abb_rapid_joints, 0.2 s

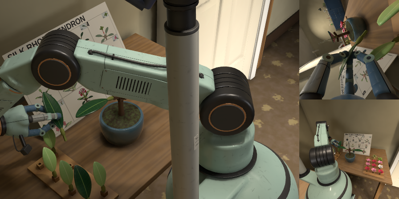R joints -38 65 66 -38 110 23, 418 169 158, -25 -92 -32, 76 2 -65, 0, tips 0 -9 146, 6 4 145, -5 4 145. Torso joints 309. Base. Camera -371 667 1016, 49 -56 -66, -75 -66 0
MoveAbsJ [-38.5,65.0,66.0,-38.2,109.7,22.7], vmax, fine, tool0;
g_MoveTo 0.0;
Set_thumb [0.0,-9.3,146.3];
Set_index [5.8,4.4,144.9];
Set_middle [-4.9,4.4,145.2];
Set_torso [309.1];
Set_base [0.0,0.0,0.0];

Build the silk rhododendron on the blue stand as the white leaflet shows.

MoveAbsJ [-33.9,62.2,67.7,-40.1,109.7,10.7], vmax, fine, tool0;
g_MoveTo 25.8;
Set_thumb [0.0,16.2,129.6];
Set_index [-17.3,-14.3,123.9];
Set_middle [19.1,-15.3,123.2];
Set_base [-0.1,-0.2,0.0];
